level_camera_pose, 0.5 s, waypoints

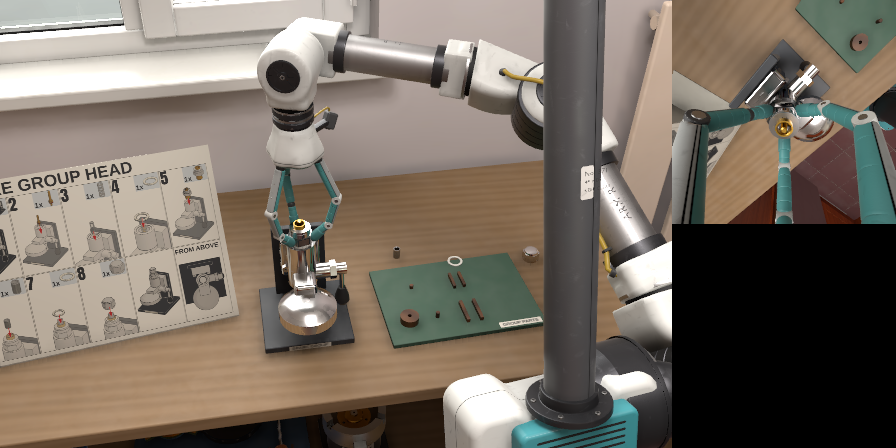R -71 740 936, 0 100 0, 36 0 -93, 30, tips 0 -21 198, 18 11 199, -18 11 199. Base. Camera 928, -1 61 79, 100 2 0
R482685484500600500536500407030t500500500i500500500m500500500 B500500500

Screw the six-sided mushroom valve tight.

R482685484499600500424499436027t500532488i460478480m538474480
